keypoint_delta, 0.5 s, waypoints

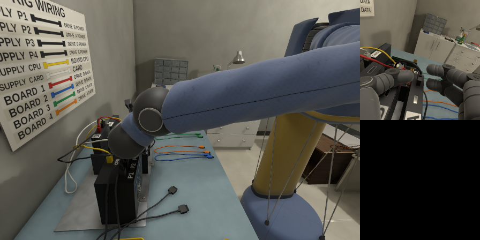R -118 257 536, -9 29 95, 96 -23 16, 22, tips 0 -23 158, 15 21 160, -15 23 160. Base. Camera 1231, 3 41 91, 100 -7 0

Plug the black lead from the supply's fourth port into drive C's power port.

R503460473504499501496501500t500501500i500500500m500499500 B500500500
